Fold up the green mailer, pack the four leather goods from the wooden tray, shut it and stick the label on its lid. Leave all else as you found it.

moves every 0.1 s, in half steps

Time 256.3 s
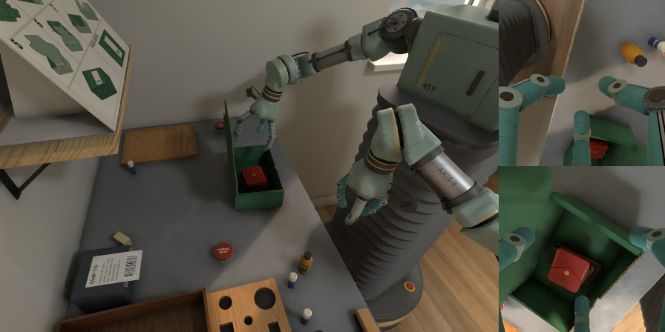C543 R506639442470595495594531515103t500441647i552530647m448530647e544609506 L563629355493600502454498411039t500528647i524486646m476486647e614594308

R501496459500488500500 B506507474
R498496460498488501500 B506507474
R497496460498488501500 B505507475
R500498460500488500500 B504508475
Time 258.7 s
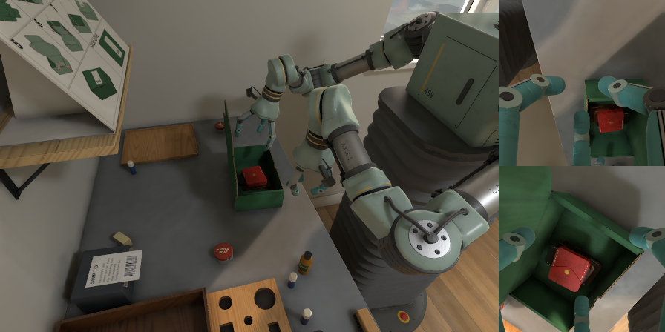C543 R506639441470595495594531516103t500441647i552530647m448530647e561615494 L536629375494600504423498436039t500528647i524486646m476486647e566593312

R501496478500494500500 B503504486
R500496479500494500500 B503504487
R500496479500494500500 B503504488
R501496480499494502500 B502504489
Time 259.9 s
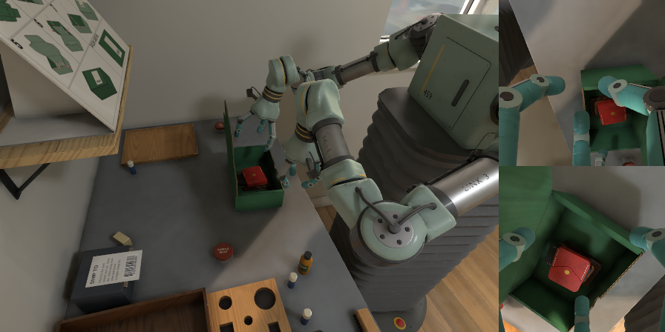C543 R506639441469595495594531516103t500441647i552530647m448530647e564616492 L531629380495600505418498443039t500528647i524486646m476486647e556593315

R502496495 B501501497
R502496495 B501501497
R502496496500498500500
hold
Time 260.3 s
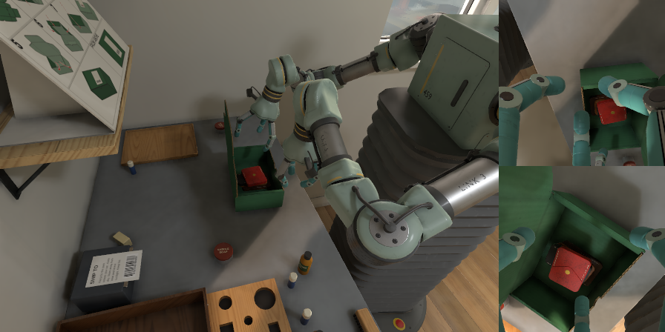C543 R506639441469595495594531516103t500441647i552530647m448530647e564616491 L531629381495600505417498444039t500528647i524486646m476486647e555593316

hold
hold
E502501
E517502
E544506
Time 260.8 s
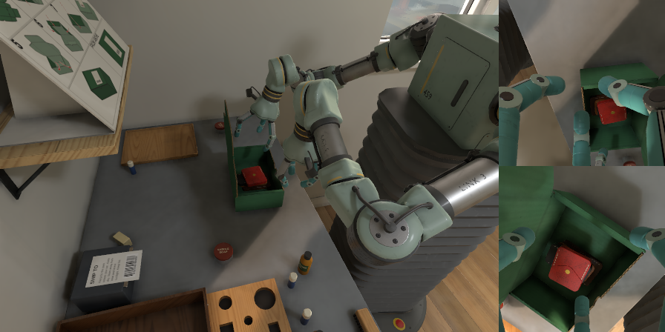C543 R506639441469595495594531516103t500441647i552530647m448530647e564616491 L531629381495600505417498444039t500528647i524486646m476486647e555593316

E578510
E609514
E634517
E648518
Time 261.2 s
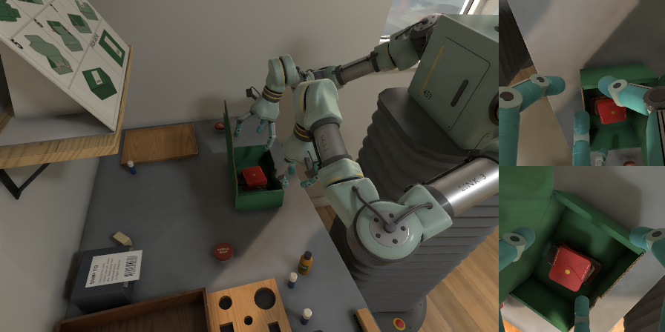C543 R506639441469595495594531516103t500441647i552530647m448530647e564616491 L531629381495600505417498444039t500528647i524486646m476486647e555593316

E651519
E643518
E623516
E594512
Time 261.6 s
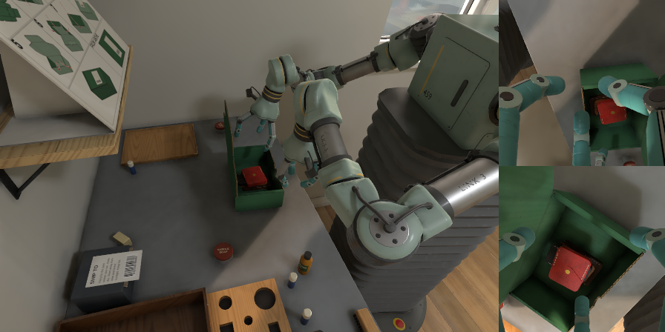C543 R506639441469595495594531516103t500441647i552530647m448530647e564616491 L531629381495600505417498444039t500528647i524486646m476486647e555593316

E558507
hold
hold
hold
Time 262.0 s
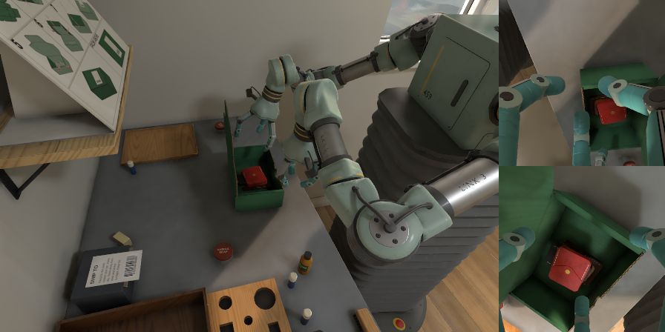C543 R506639441469595495594531516103t500441647i552530647m448530647e564616491 L531629381495600505417498444039t500528647i524486646m476486647e555593316

hold
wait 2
R503464486494500504500t500504500i497498500m502499500 L480484493510482501500
R502430472485502509500t500512500i490494500m509494500 L459472487520466501500
R501404460481502513500i490494500m510494500 L443464480526452502500
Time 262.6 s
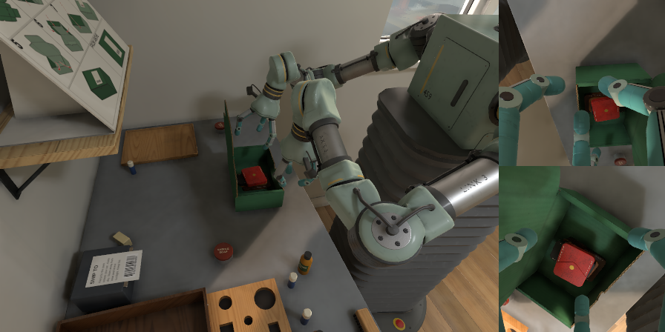C543 R505634439468594492593533515095t500445647i548528647m451529647e562613492 L528627380494599509422501437039t500528647i524486646m476486647e556594314

R501400458479502513500t500508500i490494500m510494500e468460494 L439462480528450504500
R501400458479502511500t500504500i490494500m510494500e469462490 L439462478528448504500
R499400458477502510500t500505500i490494500m510494500e471464486 L437464480528452502500
R493402461479502511500t500511500i490494500m511494500e469458482 L429472483524462496500
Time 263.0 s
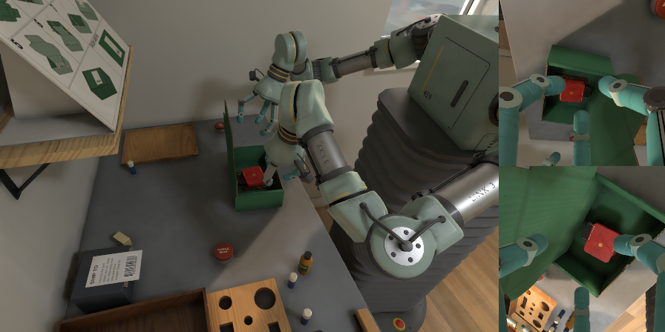C543 R505620432462591482591541510073t500454647i537522647m462522647e557606491 L518621377488597521441511420039t500528647i524486646m476486647e558595311

R480406465483500509500t500512500i490494500m511494500e468456476 L419480484519474491500
R460414471490500505500t500512500i491495500m506496500e462454465 L413488488515484487500
R441424480t500506500i496497500m505497500 L413492488513488487500
R437436488498500502500t500506500i497498500m504498500 L423494489511490489500e474490550
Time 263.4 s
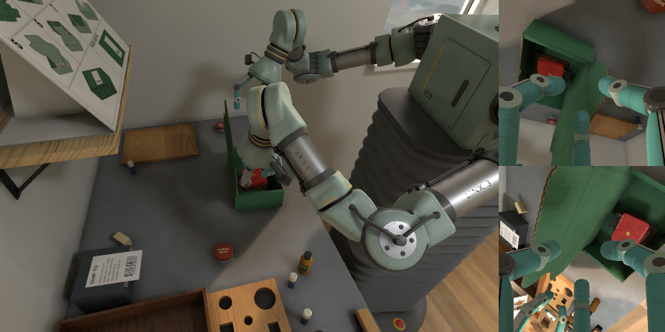C543 R499603426457587474589545505046t500468647i526515647m473516647e551597487 L502618375491595531457525413039t500528647i524486646m476486647e555594315

R447448490t500503499i496498499m505497499 L438492492509490491500
R468466494t500507498i490495497m510494497 L464494495506494494500
Rt500501500i499500500m501500500
Ri502501501m498501501
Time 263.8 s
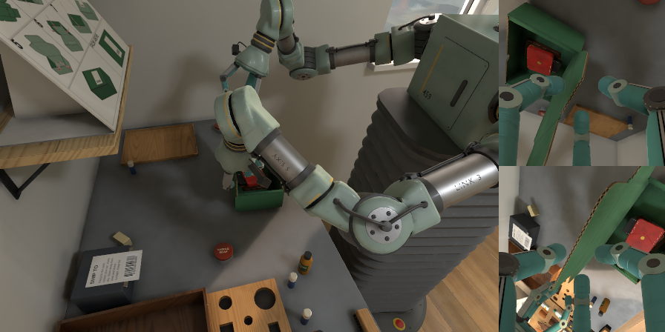C543 R491596424457587474589546505032t500474646i520512645m480511645e547592482 L493618374494593535462531413039t500528647i524486646m476486647e552592321

hold
hold
Rm499501500
hold
hold
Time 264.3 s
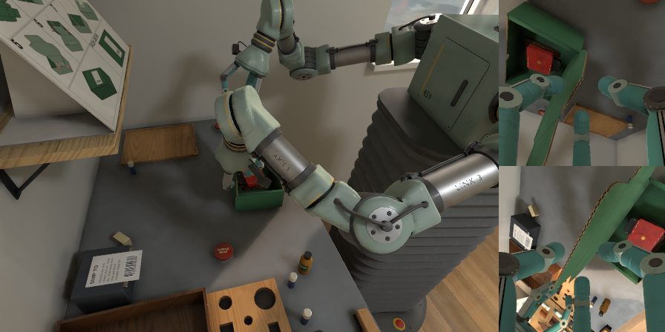C543 R491596424457586474589546505039t500472647i523514647m476514647e547592482 L493618374494593535462531413039t500528647i524486646m476486647e552592321

R502496502
hold
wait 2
R496508498t500504500i496498500m504497500
R490520493t500505500m505497500
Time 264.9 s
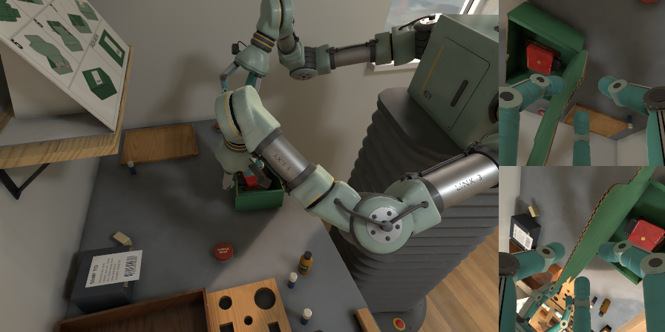C543 R491596425457586474589546505038t500473647i523513647m477514647e547592482 L493618374494593535462531413039t500528647i524486646m476486647e552592321

R487530489t500505500i496497500
R485532489t500505500i496497500m505497500
R487530489t500505500i496497500m505497500
R491524491t500505500i495498500m505497500e504526470
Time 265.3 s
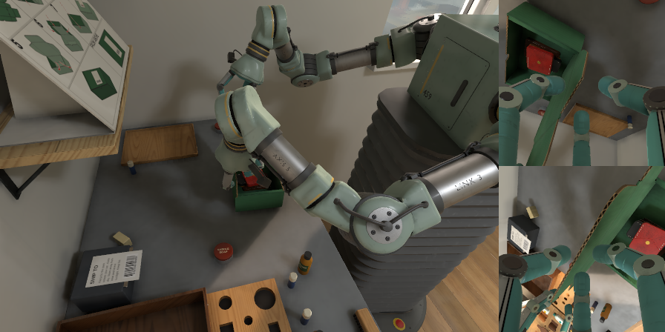C543 R488601423457586474589546505026t500479647i519510647m482511647e548597478 L493618374494593535462531413039t500528647i524486646m476486647e552592321

R494516496t500505500i495498500m505497500e504522476
R498508498t500505500i495498500m505497500
R500504500t500505500i495497500m505497500
Rt500505500i495497500m505497500
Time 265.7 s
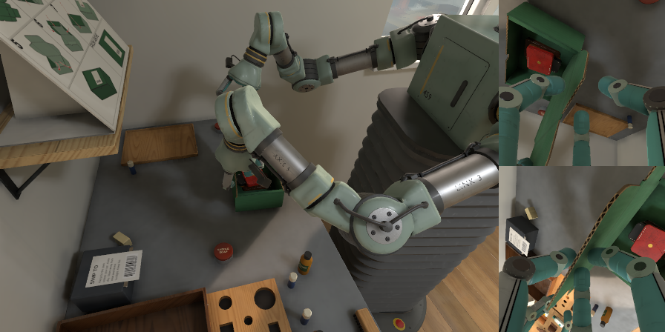C543 R486605422457586474589546505012t500485647i512507647m488507647e549600476 L493618374494593535462531413039t500528647i524486646m476486647e552592320

Rt500500499i495497500m506496499
Rt500500499i495496499m506496499
Ri494496499m506495499
Ri496497499m503497499
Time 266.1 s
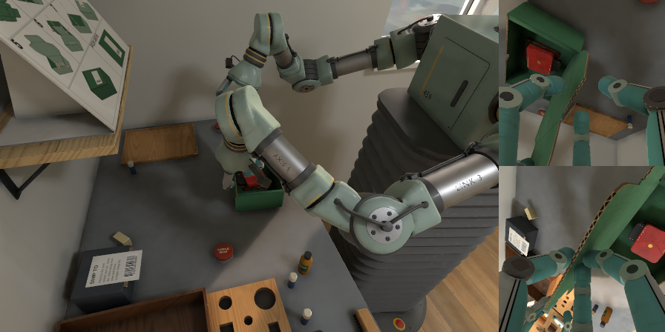C543 R486605422457586474589546505007t500484647i508505647m492505648e549600476 L493618374494593535462531413039t500528647i524486646m476486647e552592320

Rt500507497i493495495m508495494
Rt500513494i486491490m514491489
R502496500t500517491i482489486m519488485
R504496500500500504500m518489487
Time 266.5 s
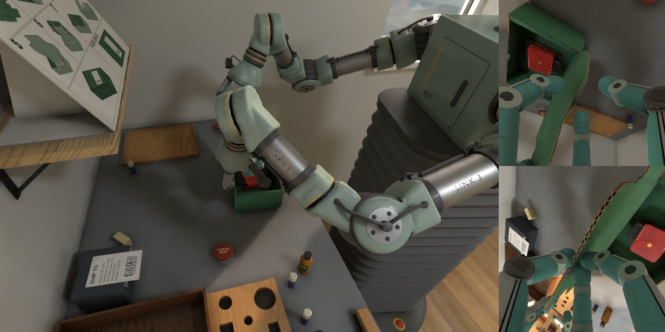C543 R486605422457587474589546505002t500486646i506504646m495504646e549600476 L493618374494593535462531413039t500528647i524486646m476486647e552592321

R518498501499498516500
R532502504496496530500
R544508507495494542500
R545514509495492546500e567600511
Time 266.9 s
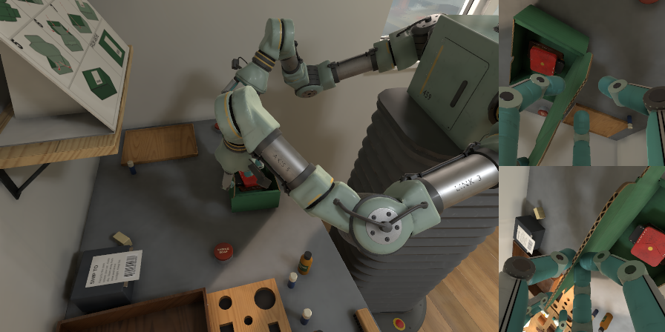C543 R490606422446579472582557506002t500486646i505504646m495504646e554608478 L493618374494593535462531413039t500528647i524486646m476486647e552592320

R543520509497492546500e578604505
R540526507497492546500
R534534506499492546500
R530542504501494546500t500516492
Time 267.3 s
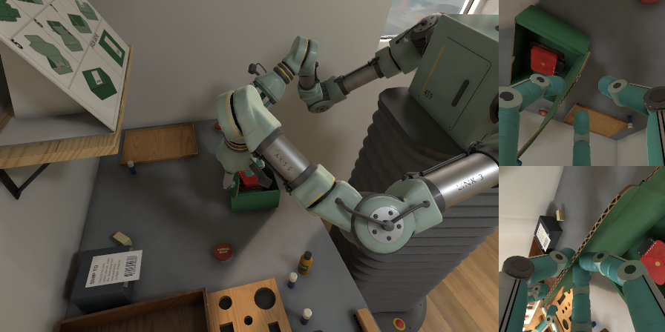C543 R496608424428561467562578508002t500485647i505502645m494502645e567624480 L494618374494593535461531413039t500528647i524486646m476486647e552592321

R526550504501494546500i484491489
R520554503503496544500e610574526
R514556501505496544500e609564524
R508556501505498544500
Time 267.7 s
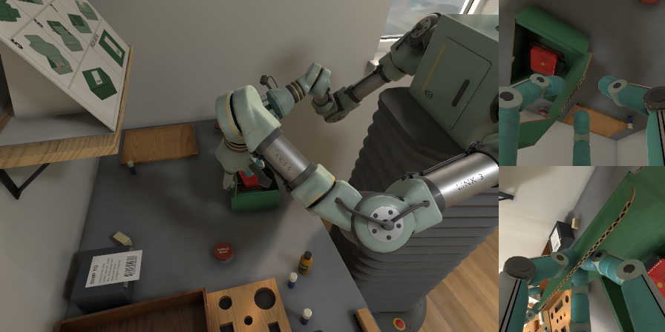C543 R500614424417543465542590510000t500487646i505501644m495500645e585637485 L493618374494593535462531413039t500528647i524486646m476486647e552592321

R504552500505500540500
R502544498506500534500
R502530498
hold
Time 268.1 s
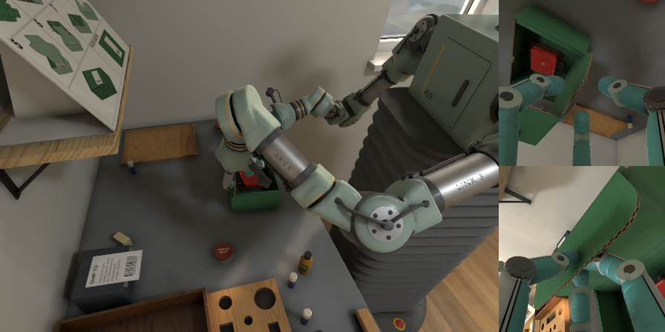C543 R500621424409522466519597513000t500487645i505502645m495501645e598643487 L493618374494593535462531413039t500528647i524486646m476486647e552592321

R500508498500500502500
hold
hold
hold
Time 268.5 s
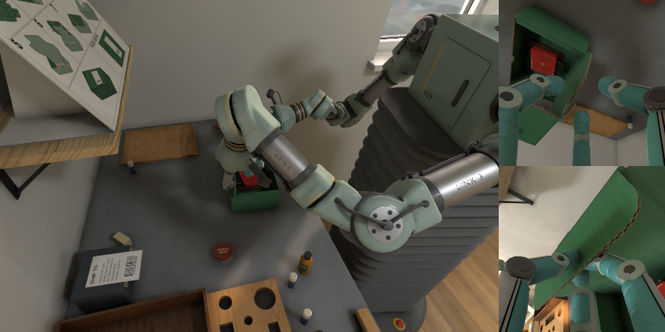C543 R500622425408520466517598512000t500487645i505502645m495502645e599643487 L493618374494593535462531413039t500528647i524486646m476486647e552592321

R502498500500500500500
hold
hold
hold
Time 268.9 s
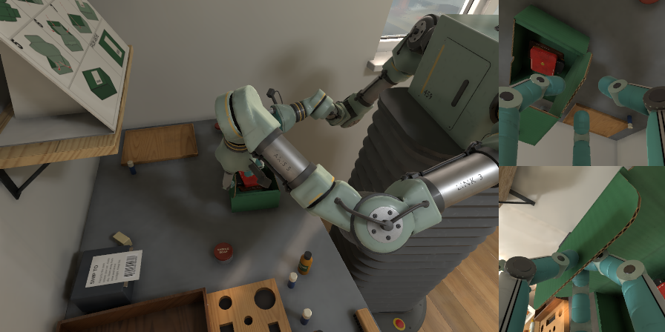C543 R500621425408519466516598512000t500488645i505502645m495502645e599643487 L493618374494593535462531413039t500528647i524486646m476486647e552592321

hold
R502498500500500500500
hold
Rm516491488
Ri485491489
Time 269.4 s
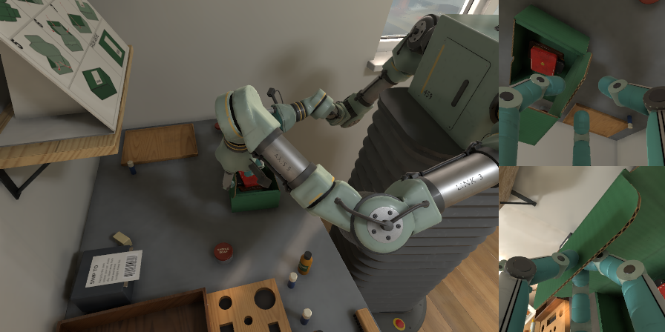C543 R500620425408519466516598512000t500488645i505502645m495502645e599643488 L493618374494593535462531413039t500528647i524486646m476486647e552592321

hold
R500504500t500507497i493495494m508495494
R498510498500500496500t500501500i502500500m498499500
R498514498500500494500t500499500i504501500m496501500
Rt500498499i505501500m495501500
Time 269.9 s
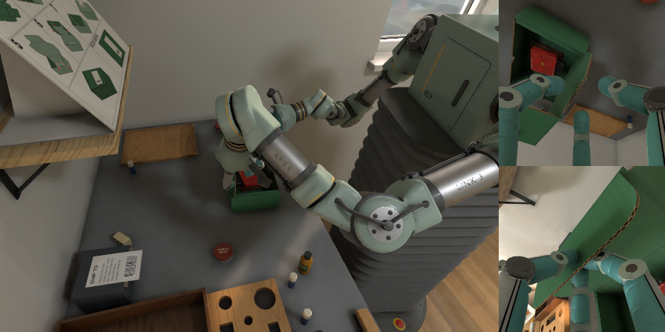C543 R500621425408520466516598512004t500485646i507503645m492502646e599643488 L493618374494593535462531413039t500528647i524486646m476486647e552592321

R498508498t500497499i505502500m495502500
Rt500494500i510506501m490506501
Rt500485500i515510501m485510501
Rt500484500i513509501m487509501
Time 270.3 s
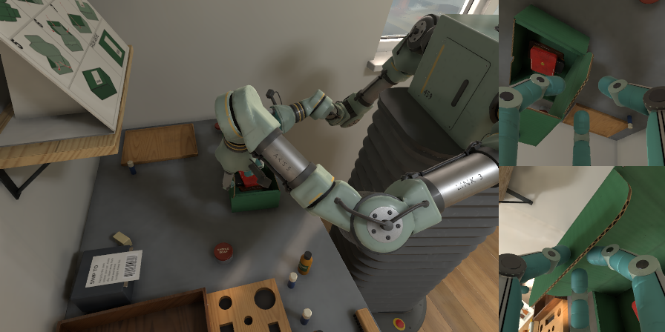C543 R500622425408521466517598512019t500478646i514506645m485505646e599643488 L493618374494593535462531413039t500528647i524486646m476486647e552592321

Rt500487499m492507500
Rt500493499
Rt500498499m499502500
Rt500502500
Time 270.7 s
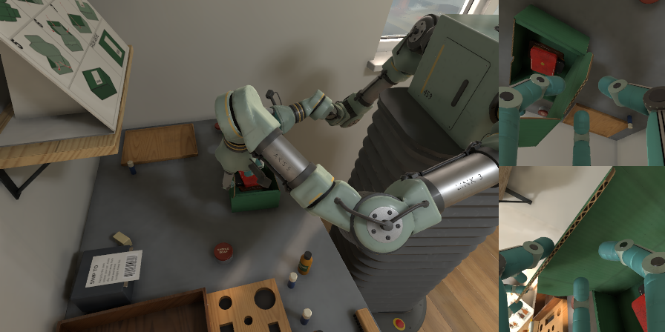C543 R500622424408521466518598512048t500460646i525513646m475514646e599643488 L493618374494593535462531413039t500528647i524486646m476486647e552592321

R504498500t500504500
R508496501t500506500i499500500m501500500
R524492506502500500500t500507500
R551482518t500507500
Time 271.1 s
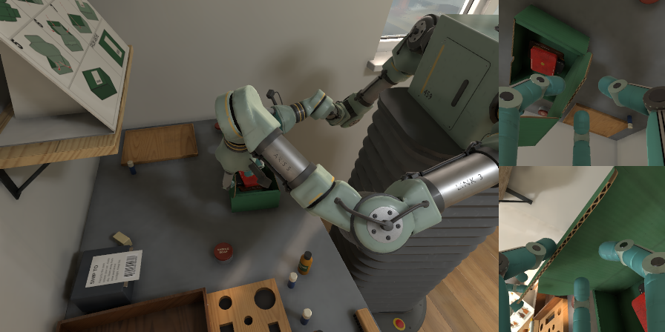C543 R501622425408521466518598512045t500464646i525514646m476514646e600643488 L493618374494593535462531413039t500528647i524486646m476486647e552592321

R566474535500504494500t500506500
R556470554493512479500t500505500e511498517
R534472565487520461500t500504500e478494496
R511478569480526446500t500502500e442488474
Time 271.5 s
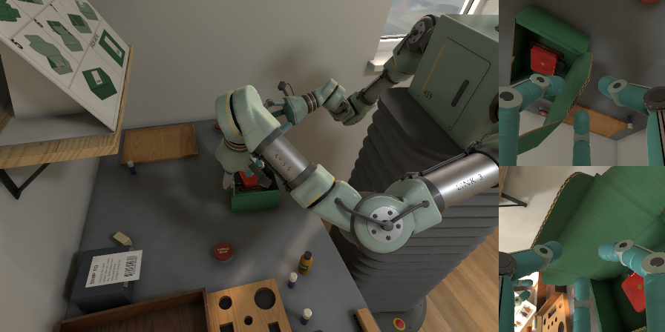C543 R510619433409530470529595508041t500470646i524514646m476514646e602643491 L493618374494593535462531413039t500528647i524486646m476486647e552592321

R499480568478530438500t500501500
R497484568477532434500t500501500
R497484570477534432500
R497482570477534432500e392420530
